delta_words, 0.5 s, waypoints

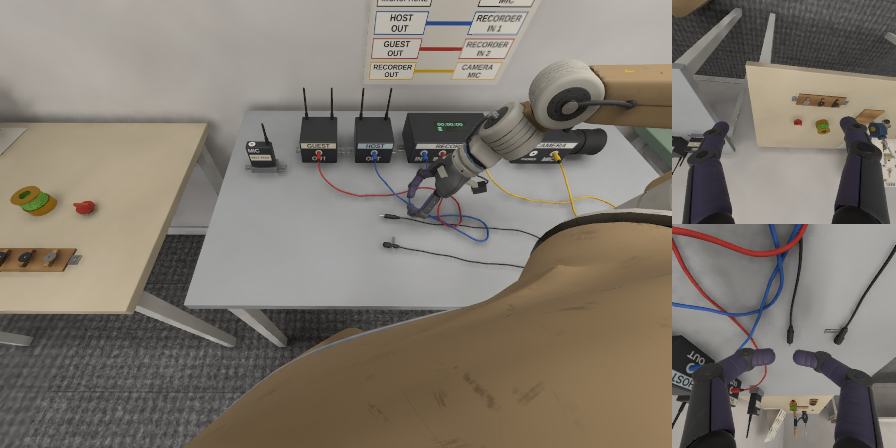R 165 469 358, -46 89 9, -18 0 -98, 18, tips 0 -17 130, 0 17 131. L -558 325 65, -8 87 49, -99 0 -16, 126, tips 0 75 146, 0 -74 147. Base. Head -29 57. Camera 524, 0 84 54, 100 0 0

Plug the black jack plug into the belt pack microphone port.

R left 3 down 10 near 9 ccw 6 open 1i500500500 L right 0 B500500500
